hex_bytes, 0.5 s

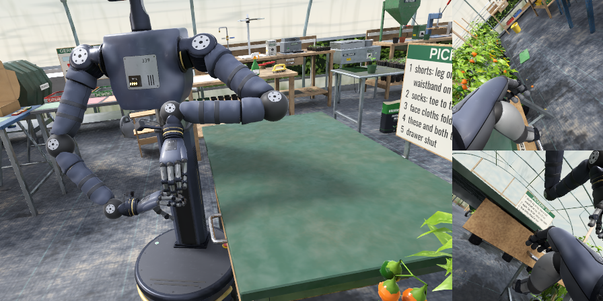R -235 597 928, 79 62 5, 62 -79 3, 70, tips 15 4 124, 21 89 126, 4 90 125, -12 90 122, -27 91 109. L -196 414 771, 1 100 -7, -4 7 100, 64, tips 15 -7 124, 21 -86 125, 4 -87 126, -12 -87 122, -27 -89 109. Base. Camera 1317, -3 38 92, 100 9 0

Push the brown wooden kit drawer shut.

done
